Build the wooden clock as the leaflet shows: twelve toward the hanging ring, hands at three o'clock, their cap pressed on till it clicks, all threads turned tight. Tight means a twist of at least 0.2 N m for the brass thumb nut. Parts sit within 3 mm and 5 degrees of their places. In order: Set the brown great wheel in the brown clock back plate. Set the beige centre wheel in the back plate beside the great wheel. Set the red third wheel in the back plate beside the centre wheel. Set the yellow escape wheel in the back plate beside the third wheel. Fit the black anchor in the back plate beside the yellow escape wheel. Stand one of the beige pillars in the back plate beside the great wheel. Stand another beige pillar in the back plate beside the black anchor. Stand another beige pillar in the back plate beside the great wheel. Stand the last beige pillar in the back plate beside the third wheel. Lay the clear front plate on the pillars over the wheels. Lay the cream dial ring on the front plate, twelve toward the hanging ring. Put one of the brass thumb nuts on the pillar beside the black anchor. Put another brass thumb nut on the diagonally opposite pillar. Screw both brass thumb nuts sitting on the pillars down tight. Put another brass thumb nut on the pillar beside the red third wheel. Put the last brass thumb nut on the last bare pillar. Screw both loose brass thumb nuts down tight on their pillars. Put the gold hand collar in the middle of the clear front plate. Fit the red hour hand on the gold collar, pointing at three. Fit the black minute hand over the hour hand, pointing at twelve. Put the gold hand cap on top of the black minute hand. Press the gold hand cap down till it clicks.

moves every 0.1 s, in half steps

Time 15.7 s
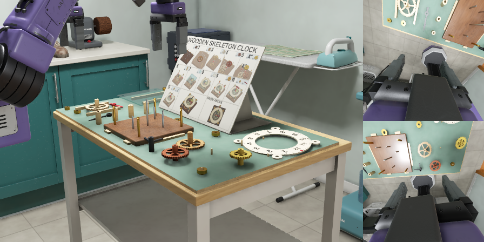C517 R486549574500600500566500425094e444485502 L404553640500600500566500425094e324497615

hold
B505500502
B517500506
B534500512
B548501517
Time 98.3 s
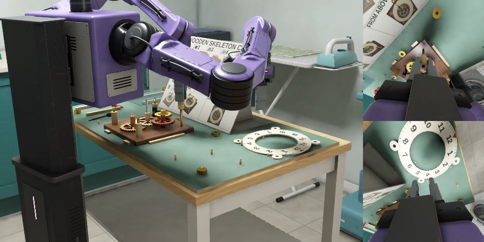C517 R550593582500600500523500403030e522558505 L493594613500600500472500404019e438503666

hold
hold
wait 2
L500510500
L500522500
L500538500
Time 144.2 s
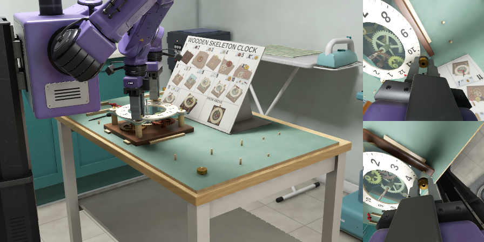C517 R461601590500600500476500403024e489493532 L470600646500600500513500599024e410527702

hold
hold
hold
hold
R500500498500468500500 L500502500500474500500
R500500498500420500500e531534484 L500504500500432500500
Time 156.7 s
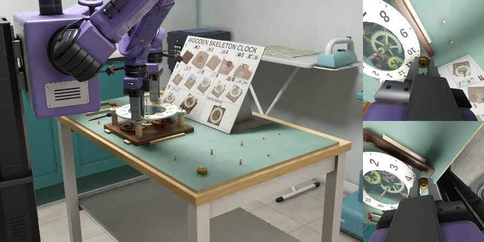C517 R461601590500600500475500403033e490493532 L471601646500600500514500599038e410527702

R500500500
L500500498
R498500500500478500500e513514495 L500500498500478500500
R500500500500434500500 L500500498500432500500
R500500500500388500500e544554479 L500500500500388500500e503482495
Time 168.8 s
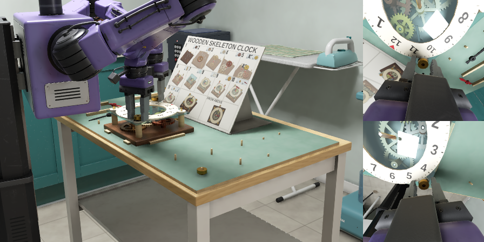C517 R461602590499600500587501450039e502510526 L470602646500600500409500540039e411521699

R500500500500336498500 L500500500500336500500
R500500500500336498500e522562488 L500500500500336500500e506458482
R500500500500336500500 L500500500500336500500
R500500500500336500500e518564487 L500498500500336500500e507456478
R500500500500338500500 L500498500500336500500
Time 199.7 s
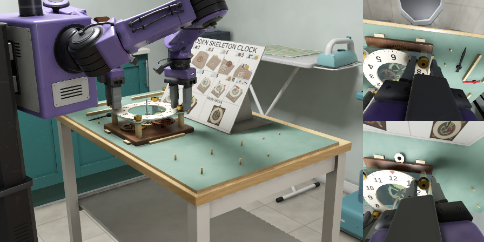C517 R493601613500600500585500448038e509514537 L438601623500600500440500580039e383527684

R500500500500338500500e516546488 L500500500500338500500e504444483
R500500500500338500500 L500500500500338500500
R500500500500338500500e512542491 L500500500500338500500e505442478
R500500500500338500500 L500500500500336500500
R500500500500338500500e510540491 L500498500500336500500e505440472
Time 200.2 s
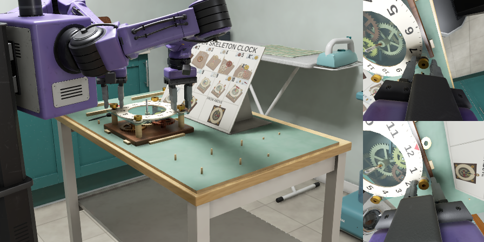C517 R493601613500600500587500549038e512523535 L438601623500600500401500487039e384516680

R500500500500336500500 L500498500500336500500
R500500500500336500500 L500498500498338500500e506438464
R500500500500336500500 L500500500498338500500e505436460
R500500500502338500500 L500500500500338500500e506438455
R500500500502338500500 L500500500500338500500
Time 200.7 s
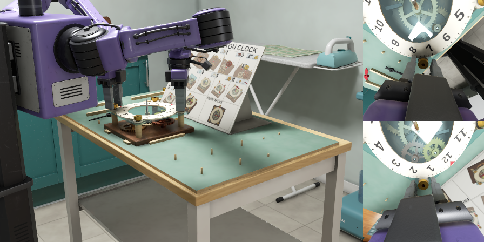C517 R493601613500600500499500600038e514529534 L438601623500600500464500407039e385503673

R500500498500338500500e504534493 L500498500500338500500e507434443
R500500498500338500500 L500498500500338500500
R500500500500338500500 L498498500500338500500e506436431
R500500500500338500500 L498500500500336500500
R500500500500344500500e503530495 L500500500500344500500e504446425
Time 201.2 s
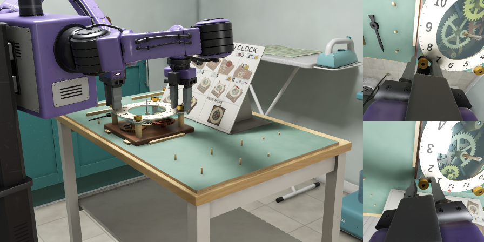C517 R493601613500600500418500557038e514535533 L438601623500600500555500417039e386491660

R500500500500378500500 L500500500500378498500
R500500500500418500461 L500500500500420498461
R500500500500458500500 L500500502500458500500
R500500500
hold
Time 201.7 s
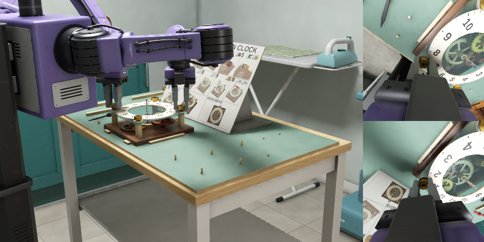C517 R493601613500600500400500504024e514538532 L438601623500600500592500460024e387485652

R500500500500506500494 L500500502500506500494
R500500500500548500500 L500500502500548500500
R500500500500594500500e500486500 L500500502500596500500e495534557
R500500500500634500500 L500500502500636500500
R500500500500654500500 L500500502500656500500e492562584
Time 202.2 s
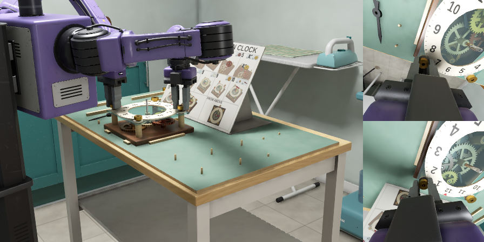C517 R493601613500600500412500547024e514536532 L438601623500600500564500424024e387489657

R500500500500662500500 L500500502500662500500
R500500500500664500500e497472505 L500500500500664500500e491570574
R500500500500666500500 L502500500500664500500
R500500500500666500500e497472505 L502500500500664500500e492572562
R500500500500666500500 L502500500500664500500
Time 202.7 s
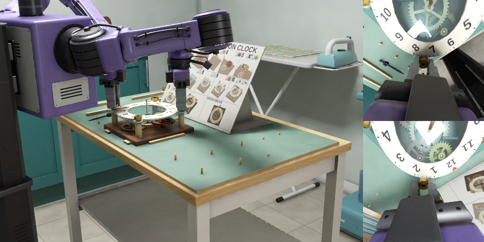C517 R493601613500600500500500600024e514530533 L438601623500600500464500407024e385501671

R500500500500664500500e496470507 L502500500500664500500e493572549
R500500500500664500500 L502500500500666500500
R500500500500666500500e494468508 L502500500500666500500e495570538
R500500500500666500500 L502500500500666500500
R500500500500666500500e492466510 L502500500500664500500e493566531
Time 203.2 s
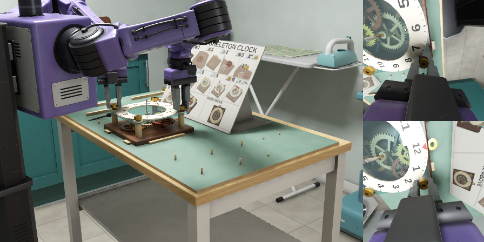C517 R493601613500600500582500557024e512524534 L438601623500600500402500478024e384514679

R500500500500664500500 L500500498500664500500
R500500500500664500500e488462511 L500500498500664500500e494566524
R500500500500664500500 L500500498500666500500
R500500500500666500500e485460514 L500500498500666500500e494564518
R500500500500666500500 L500500498500666500500
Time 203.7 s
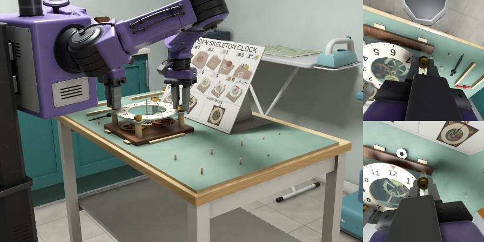C517 R493601613500600500583500445024e510516536 L438601623500600500443500582024e383526684

R500500500500658500500e483460516 L500500500500658500500e495558512
R500500500500618500500 L500500500500616500500
L500500500500570500500
R500500500500530500500
hold
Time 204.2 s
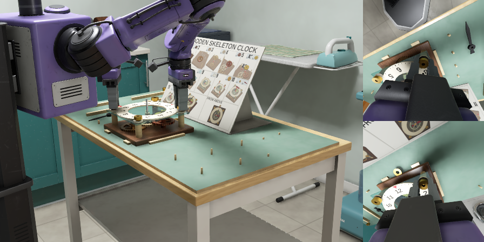C517 R493601613500600500536500407024e508510538 L438601623500600500501500600024e383533685

hold
hold
R500500500500500500515 L498500500500500500515
hold
hold
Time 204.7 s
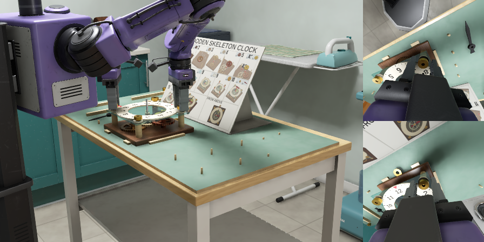C517 R493601613500600500535500406039e508510538 L438601623500600500502500600039e382533685

hold
R500500500500492500500 L500500500500492500500
R500500500500450500500 L500500500500456500500
R500500500500402500500e512530491 L500500500500414500500e503472495
R500500500500360500500 L500500500500380500500
R500500500500340500500e519548485 L500500498500362500500e505456488
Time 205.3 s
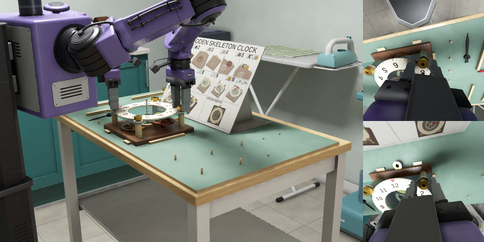C517 R493601613500600500567500426039e509513537 L438601623500600500470500595039e383530685

R500500500500332500500 L500498498500356500500
R500500500500330500500e516548488 L500500500500354500500e505450486
R500500500500330500500 L500500500500354500500
R500500500500330500500e514544488 L500500500498352500500e504448481
R500500500500330500500 L500498500498352500500
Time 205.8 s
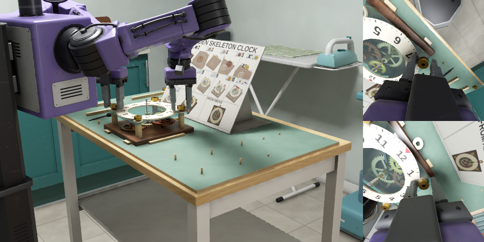C517 R493601613500600500596500526039e512522535 L438601623500600500405500531039e384520682

R500500500500328500500e510542491 L500498500498352500500e505446476
R500500500500328500500 L500498500500352500500
R500500500500328500500 L500500500500352500500e505446472
R500500500500330500500 L500500500500352500500
R500500498500330500500e506536492 L500500500500352500500e504446466
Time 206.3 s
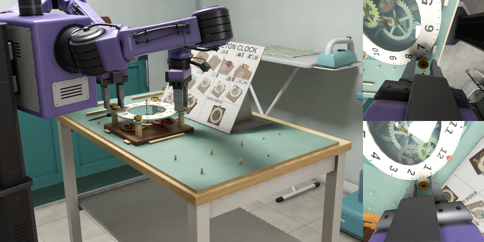C517 R493601613500600500518501598039e513529534 L438601623500600500421500439039e385509677

R500500498502330500500 L500500500500354500500
R500500500502328500500 L500500500500354500500e506444457
R500500500500328500500 L500500500500354500500
R500500500500328500500e503534495 L500498500498352500500e506442447
R500500500500330500500 L500498502498352500500
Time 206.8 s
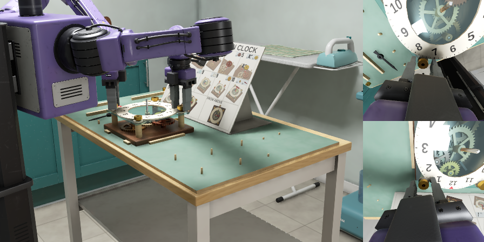C517 R493601613500600500419500559039e514534533 L438601623500600500505500400039e386498668

R500500500500334500500 L500498502500358500500e504446441
R500500500500354500500 L500500500500388500500
R500500500500380500461 L500500500500426500461
R500500500500422500500 L500500500500462500500
R500500500500456500500
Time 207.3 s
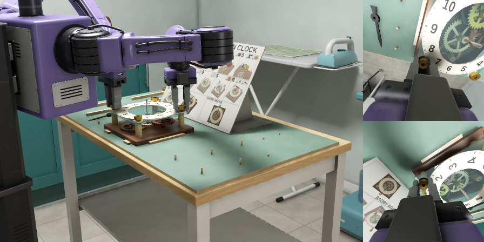C517 R493601613500600500404500472024e514539532 L438601623500600500568500426024e387490659

hold
R500500500500502500494e500504500 L500500500500504500494
R500500500500546500500 L500500500500540500500
R500500500500594500500e500490500 L500500500500578500500e495530540
R500500500500634500500 L500500500500612500500
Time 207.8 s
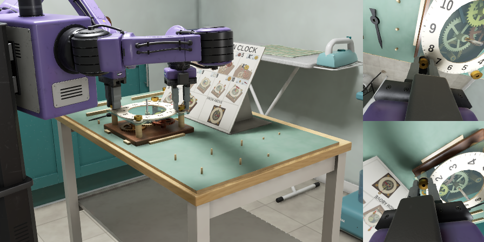C517 R493601613500600500402500481024e514539532 L438601623500600500558500419024e386491661

R500500500500654500500 L500500500500628500500e494554559
R500500500500660500500 L500500500500634500500
R500500500500664500500e499474502 L500500500500634500500e493560555
R500500500500664500500 L500500500500636500500
R500500500500664500500 L500500500500636500500
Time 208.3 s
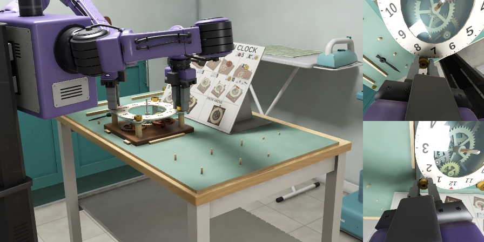C517 R493601613500600500426500567024e514534533 L438601623500600500485500401024e385502671

R500500500500664500500e497472505 L500500500500636500500e493556541
R500500500500664500500 L500500500500636500500
R500500500500664500500e495474505 L500500500500636500500e494558536
R500500500500664500500 L500500500500636500500
R500500500500664500500e494470508 L500500500500636500500e495556530
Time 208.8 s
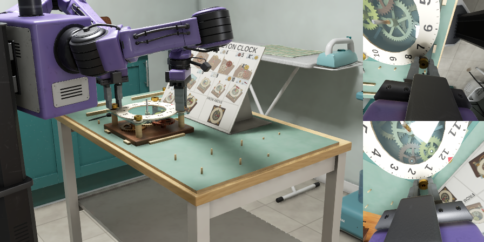C517 R493601613500600500533500594024e513528533 L438601623500600500410500457024e384512678

R500500500500664500500 L500500500500636500500
R500500500500664500500e492466508 L500500500500636500500e494556524
R500500500500664500500 L500500500500636500500
R500500500500664500500e490464509 L500500502500636500500
R500500500500664500500 L500500502500636500500
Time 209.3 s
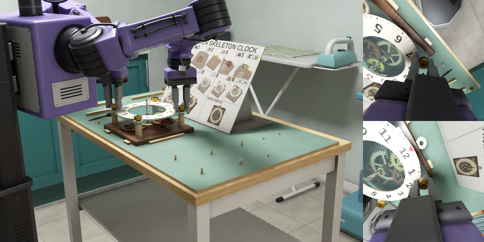C517 R493601613500600500597500526024e512521535 L438601623500600500406500535024e383522682

R500500500500664500500e489462513 L500500502500636500500e493552514
R500500500500664500500 L500500500500636500500
R500500500500664500500e483460514 L500500500500636500500e497554511
R500500500500656500500 L500500500500630500500
R500500500500616500500 L500500500500596500500
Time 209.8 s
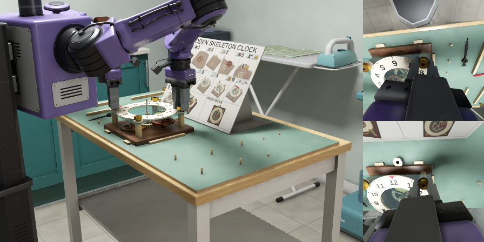C517 R493601613500600500561500421024e509513537 L438601623500600500477500597024e383531685

R500500500500570500500
L500500500500524500500
hold
hold
hold
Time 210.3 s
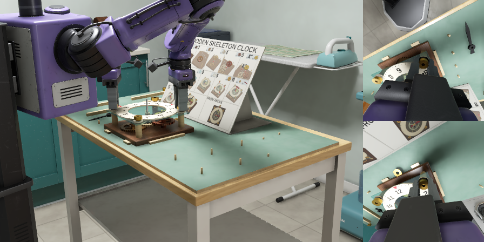C517 R493601613500600500535500406024e507510538 L438601623500600500501500600024e383533685

R500500500500500500515 L500500500500500500515
hold
hold
hold
R500500500500492500500 L500500500500494500500
R500500500500450500500e511520495 L500500500500458500500e497490497
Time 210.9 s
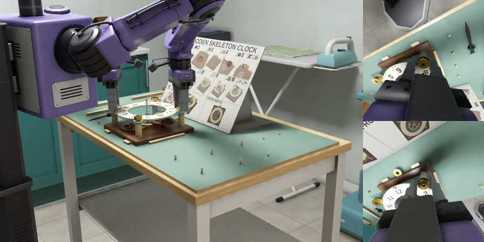C517 R493601613500600500535500406039e507510538 L438601623500600500501500600039e383533685

R500500500500400500500 L500500500500416500500
R500500500500360500500e519546487 L500500500500380500500e502460493
R500500500500340500500 L500500500500362500500
R500500500500332500500e518548487 L500500500500356500500e503450489
R500500500500330500500 L500500500500352500500
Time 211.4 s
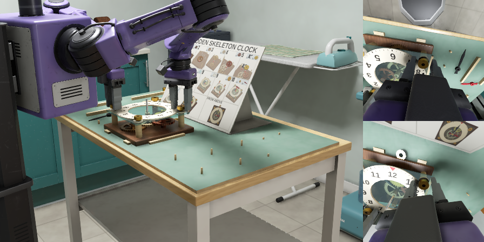C517 R493601613500600500592500460039e511517536 L438601623500600500437500578039e383526684

R500500500500330500500e514546488 L500500500500352500500e504450485
R500500500500330500500 L500500500500352500500
R500500500500328500500e510542491 L500500500500352500500e504450481
R500500500500328500500 L500500500500352500500
R500500500500328500500e508540492 L500500500500352500500e505446476
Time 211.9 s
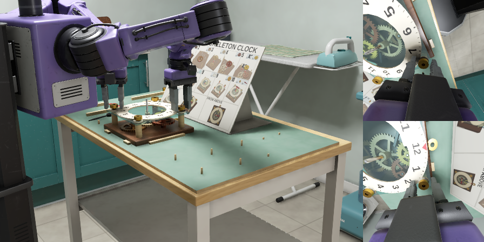C517 R493601613500600500576500566039e513525534 L438602623500600500400500492039e384516680

R500500500500330500500 L500498500500352500500
R500500498500330500500 L500498500500354500500e506444468
R500500498502330500500 L500498500500352500500
R500500498502328500500e504536493 L500500500498354500500e505444462
R500500500502328500500 L500500500498352500500e504442458
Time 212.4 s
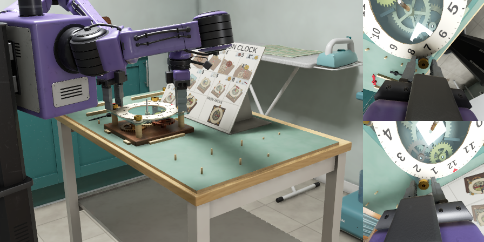C517 R493601613500600500485500599039e514531533 L438601623500600500442500419039e385505674

R500500500500328500500 L500500500498352500500e506444455
R500500500500330500500 L500500500500352500500
R500500500500330500500e501530498 L500498500500352500500e507442443
R500500500500332500500 L500498500500360500500
R500500500500352500500 L500498500500390500500
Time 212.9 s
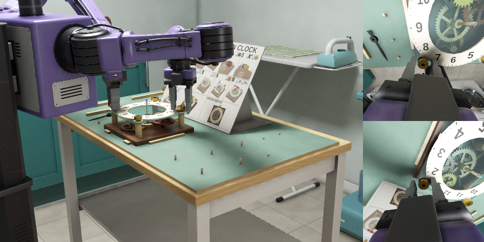C517 R493601613500600500402500519039e514537532 L438601623500600500542500409039e386494664

R500500500500380500461e501522498 L500500500500426500461
R500500500500422500500 L498500500500460500500
hold
L500500500
R500500500500502500494 L500500500500506500494e498508509
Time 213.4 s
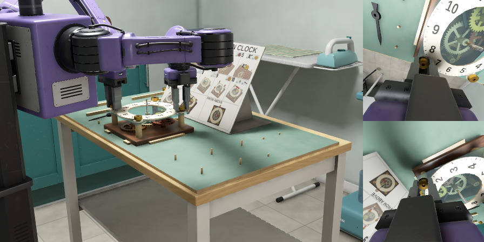C517 R493601613500600500406500466024e514540532 L438601623500600500570500428024e387490659

R500500500500546500500 L500500500500540500500e496522526
R500500500500594500500 L500500500500580500500
R500500500500634500500 L500500500500612500500e493548555
R500500500500654500500 L500500500500628500500
R500500500500660500500e499474502 L500500500500634500500
